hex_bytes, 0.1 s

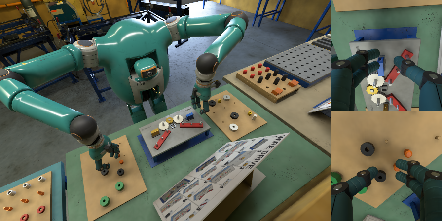R -272 585 270, 0 100 1, 33 -1 95, 29, tips 0 -24 145, 12 22 147, -12 22 147. L 117 521 476, -1 100 2, 36 3 -93, 23, tips 0 20 145, 12 -19 147, -12 -19 146. Base. Camera 650, -5 74 67, 100 7 0

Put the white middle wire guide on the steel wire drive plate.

800800800800800800C5480080080080080080080080080092F8398117F28038F4CF2800800800800800800800800800800800800
